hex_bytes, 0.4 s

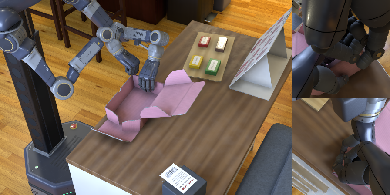R -117 1255 1526, -2 100 1, 92 2 -38, 0, tips 35 65 102, 20 42 64, 5 42 66, -10 38 59, -22 38 55. L -53 1296 1481, 0 100 0, 49 0 87, 3, tips 17 -38 123, 24 -56 125, 5 -57 125, -12 -57 120, -27 -56 108. Base. Camera 1320, -3 68 74, 100 4 0

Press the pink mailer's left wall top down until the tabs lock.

7EF7FA83084F8067C8FE78008008008008008008008008008008008008008008008047FF7FD800800800FFF7E78448378077D680B7FE7E3809800800800800800800800800800
